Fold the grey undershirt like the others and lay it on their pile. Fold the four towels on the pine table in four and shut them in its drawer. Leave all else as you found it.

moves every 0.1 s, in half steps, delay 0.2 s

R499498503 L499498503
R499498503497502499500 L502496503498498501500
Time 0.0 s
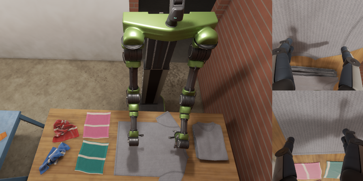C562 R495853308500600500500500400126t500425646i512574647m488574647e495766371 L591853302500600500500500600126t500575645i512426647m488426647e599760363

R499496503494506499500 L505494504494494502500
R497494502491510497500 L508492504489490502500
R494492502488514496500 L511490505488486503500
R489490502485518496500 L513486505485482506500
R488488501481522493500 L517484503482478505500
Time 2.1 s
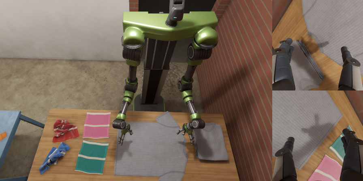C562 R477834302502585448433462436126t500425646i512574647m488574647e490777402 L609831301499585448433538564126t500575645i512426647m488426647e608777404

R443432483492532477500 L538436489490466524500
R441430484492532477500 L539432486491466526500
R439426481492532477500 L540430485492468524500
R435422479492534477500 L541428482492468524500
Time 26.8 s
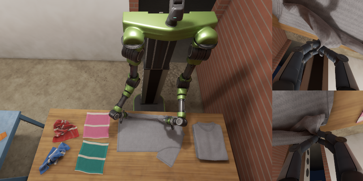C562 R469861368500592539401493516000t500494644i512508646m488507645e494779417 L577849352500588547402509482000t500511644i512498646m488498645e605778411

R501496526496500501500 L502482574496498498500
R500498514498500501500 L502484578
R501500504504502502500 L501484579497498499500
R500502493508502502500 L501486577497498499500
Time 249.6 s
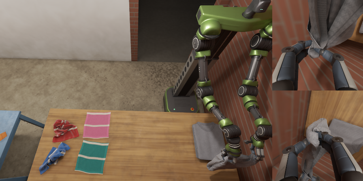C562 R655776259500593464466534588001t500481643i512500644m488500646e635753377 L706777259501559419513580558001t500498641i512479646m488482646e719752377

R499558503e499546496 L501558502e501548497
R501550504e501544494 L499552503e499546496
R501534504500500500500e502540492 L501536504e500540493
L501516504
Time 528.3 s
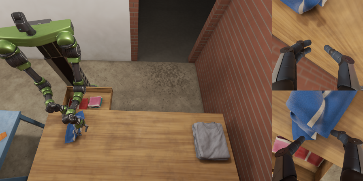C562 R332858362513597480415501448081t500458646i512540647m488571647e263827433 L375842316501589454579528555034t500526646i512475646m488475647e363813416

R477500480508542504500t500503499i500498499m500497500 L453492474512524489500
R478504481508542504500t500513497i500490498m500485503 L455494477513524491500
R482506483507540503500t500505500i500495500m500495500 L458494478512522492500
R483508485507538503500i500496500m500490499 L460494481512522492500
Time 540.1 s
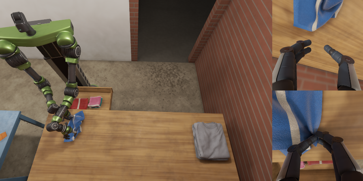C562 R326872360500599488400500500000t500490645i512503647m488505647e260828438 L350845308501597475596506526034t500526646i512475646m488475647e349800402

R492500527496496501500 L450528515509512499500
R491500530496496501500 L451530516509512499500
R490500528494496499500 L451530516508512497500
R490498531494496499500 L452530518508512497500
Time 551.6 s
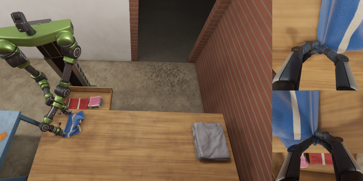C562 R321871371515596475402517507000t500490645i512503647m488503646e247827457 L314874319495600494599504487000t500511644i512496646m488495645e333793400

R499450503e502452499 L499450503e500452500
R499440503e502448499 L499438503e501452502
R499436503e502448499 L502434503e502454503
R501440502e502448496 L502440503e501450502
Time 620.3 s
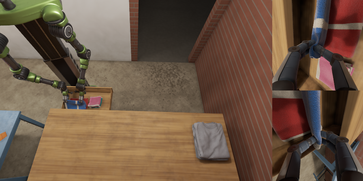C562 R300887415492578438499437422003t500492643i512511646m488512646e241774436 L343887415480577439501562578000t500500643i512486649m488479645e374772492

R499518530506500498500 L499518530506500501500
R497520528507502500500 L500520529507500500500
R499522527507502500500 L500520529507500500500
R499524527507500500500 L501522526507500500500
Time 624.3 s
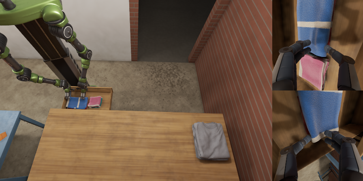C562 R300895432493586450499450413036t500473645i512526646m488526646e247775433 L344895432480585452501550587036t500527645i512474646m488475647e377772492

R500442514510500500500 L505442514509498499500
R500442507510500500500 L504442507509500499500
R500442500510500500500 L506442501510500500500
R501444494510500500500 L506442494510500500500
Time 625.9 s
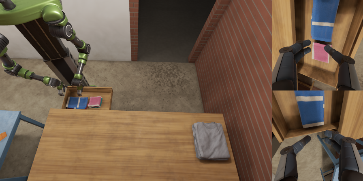C562 R299858426495595470498470405036t500473645i512526646m488526646e224769443 L348858426484594470501530595036t500527645i512474646m488475647e373768504

R498482487 L504480485
R499490491
hold
R500498500
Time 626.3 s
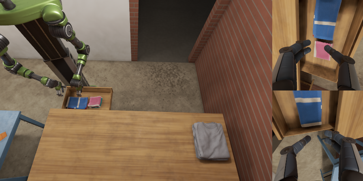C562 R299853423497596473499472404036t500473645i512526646m488526646e223768448 L349853422486595473501528596036t500527645i512474646m488475647e372769502

hold
hold
B498501499
B490503495
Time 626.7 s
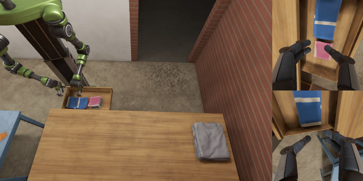C562 R299853423497596472499472404036t500473645i512526646m488526646e223768449 L349853422486595473501528596036t500527645i512474646m488475647e371769501

B479507490
B467510484
B458514479
B449517475
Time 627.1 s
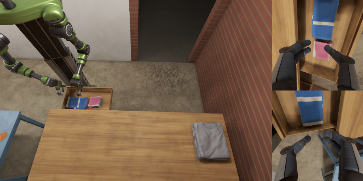C562 R298853428496596473497473404036t500473645i512526646m488526646e223768454 L349853426485595474503527596036t500527645i512474646m488475647e372769505

R501498504500500500500 L502498506 B442520472
R503500501 B438521469
B436522468
B435523468
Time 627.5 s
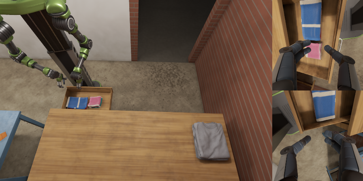C562 R296853452494596473490472404036t500473645i512526646m488526646e223768480 L346853447483595474510528596036t500527645i512474646m488475647e375769521

B435522468
B439521469
B444519472
B452516476
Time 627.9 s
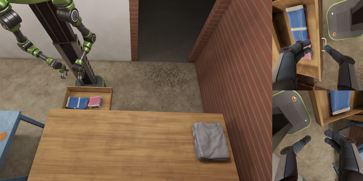C562 R296853482492596474481473406036t500473645i512526646m488526646e226768517 L346853472481595476519528594036t500527645i512474646m488475647e381769543

B460513481
B471510486
B482506491
hold
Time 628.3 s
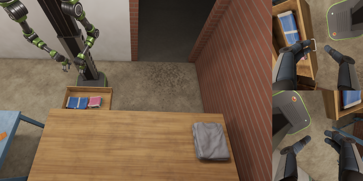C562 R298853503490596474475472407036t500473645i512526646m488526646e231768544 L347853490479595477525528593036t500527645i512474646m488475647e387769559

hold
hold
hold
hold
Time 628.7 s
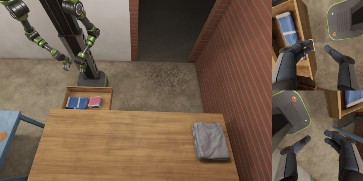C562 R298853505490596474474473407036t500473645i512526646m488526646e232768550 L347853492479595477526528593036t500527645i512474646m488475647e389769562

hold
L504500502493498500500t500495500i500504500m500505500
L507502496486494500500
L512504489476490500500i500504500m500505500
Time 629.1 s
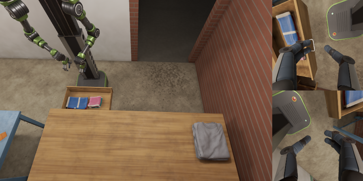C562 R298853505490596474474473407036t500473645i512526646m488526646e232768550 L347853492479595477526528593035t500527645i512474646m488475647e389769562

L515506487468488500500t500500501i500501500m500501500
L518508488462486501500t500495499i500503500m500504499
L521508488460484501500t500499500m500501500
L521506488458484502500t500495498m500504499
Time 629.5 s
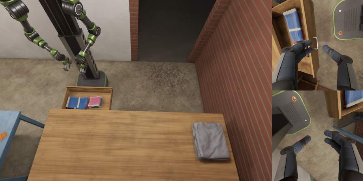C562 R298853505490596475474473407036t500473645i512526646m488526646e232768550 L349854490481591463521541589027t500523646i512478646m488479647e391767566

L520506487460484501500t500501500m500499500
L520506487460484501500
L519508485458484499500t500502501
L520508484457484500500
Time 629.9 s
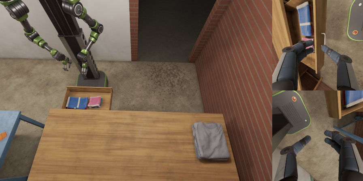C562 R298853506490596474474473407036t500473645i512526646m488526646e232768550 L352855487485579441513561578022t500519645i512480646m488481646e398763572

L519508485458484502500
L520508487460484501500
L517508486462486501500
L515508487467488501500
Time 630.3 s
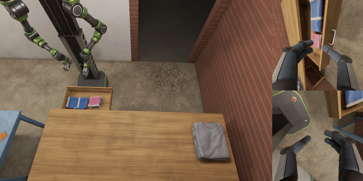C562 R298853505490596474474473407036t500473645i512526646m488526646e232768550 L356856484492562422506578562024t500521645i512480646m488480646e409761569

L510506490474490501500
L506502494484494501500
hold
hold
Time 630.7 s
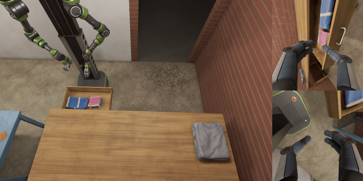C562 R298853505490596474474473407036t500473645i512526646m488526646e232768550 L359857481497547412502588547024t500521645i512480646m488480646e417761558

hold
hold
R500506500e500506500 L500506500e499506498
R500516500e500516500 L500516500e499516498
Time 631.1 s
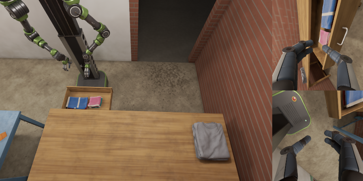C562 R298853505490596474474473407036t500473645i512526646m488526646e232768550 L359857481497545411501589545024t500521645i512480646m488480646e418761556

R500530500e500532500 L500530500e502532499
R500544500e500544500 L500544500e502544499
R500556500e502552499 L500556500e499554498
R500564500e502554499 L500564500e495558496
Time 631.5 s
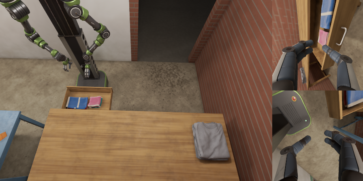C562 R298856505490596474474473407036t500473645i512526646m488526646e232770550 L359860481497545411501589545024t500521645i512480646m488480646e418764556

R498564501e502554499 L500564500e495558496
R498560501e502554499 L500560500e498556497
R500554500e500554500 L498554501e499554498
R500550500e500552500 L498550501e502552499
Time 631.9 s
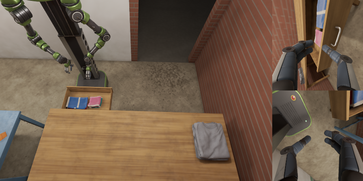C562 R298867505489596474474473407036t500473645i512526646m488526646e233779549 L359871481498545411501589545024t500521645i512480646m488480646e417773555

R500550500e500552500 L500550500e500552500
R498548501e498552501 L500548500e501550502
R498552501e498552501 L500550500e500552500
R500552500e500552500 L500552500e500552500
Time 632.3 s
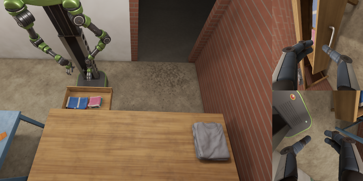C562 R298876505490596474474473407036t500473645i512526646m488526646e233788549 L359880481498545411501589545024t500521645i512480646m488480646e417782555

R500552500e500552500 L500552500e500552500
R500550500e500552500 L500552500e500552500
R500552500e500552500 L500552500e502552499
R500552500e500552500 L500550500e502552499
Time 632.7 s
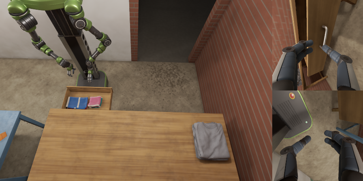C562 R298885505490596474474473407036t500473645i512526646m488526646e233797549 L359889481498545411501589545024t500521645i512480646m488480646e417791555

R500550500e500552500 L500550500e502552499
R500550500e500552500 L498550501e502552499
R500546500e498552501 L500546500e503550501
R498538501e497548502 L500536500e507546503
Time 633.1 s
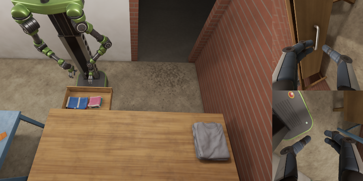C562 R298894505490596474474473407036t500473645i512526646m488526646e233806549 L359897481498545411501589545024t500521645i512480646m488480646e417800555

R498522501e497532502 L500522500e505530504
hold
R500502500
hold
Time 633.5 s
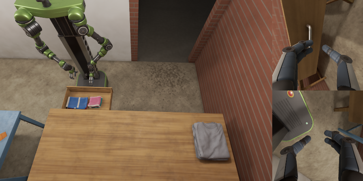C562 R298899505490596474474473407036t500473645i512526646m488526646e232814550 L359903481497545411501589545024t500521645i512480646m488480646e418807556

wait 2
L499500491
L499498481
L500494471
L500494464
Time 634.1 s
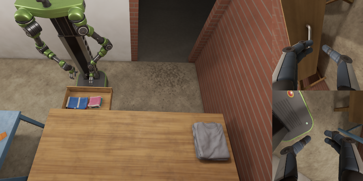C562 R298900505490596474474473407036t500473645i512526646m488526646e232814550 L359903481497545411501589545024t500521645i512480646m488480646e418808556

L499494460
L500496457500498500500
L499498455
L500500457
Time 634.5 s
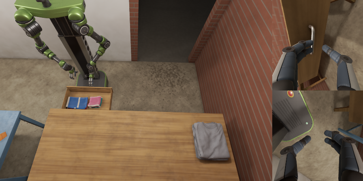C562 R298900505490596474474473407036t500473645i512526646m488526646e232814550 L359902475497545411501589545024t500521645i512480646m488480646e409809565

L500500461
L500500468
L499500481
Li500499501
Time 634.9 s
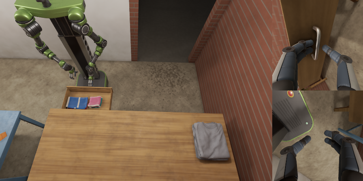C562 R298900505490596474474473407036t500473645i512526646m488526646e232814550 L359902468498545411501589545024t500521645i512480646m488480646e399811568

Lm500499501
Li500498501
Li500498501
L499500496m500499501
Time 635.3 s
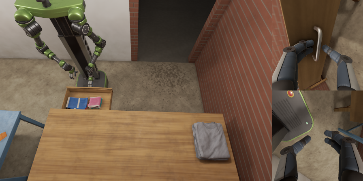C562 R298900506490596474474473407036t500473645i512526646m488526646e232814550 L359902466498545411501589545023t500521645i512481646m488481646e397812568

L499500491i500497501
L499500484
L498500475m500498501
L498500468i500497502
L497500461
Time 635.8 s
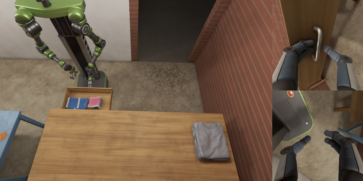C562 R298900506490596474474473407036t500473645i512526646m488526646e232814550 L359902465498545411501589545023t500521645i512481646m488481646e396812567

L499500455499500498500i500497502
L497500449497502499500
L496500445i500496501
L496500440
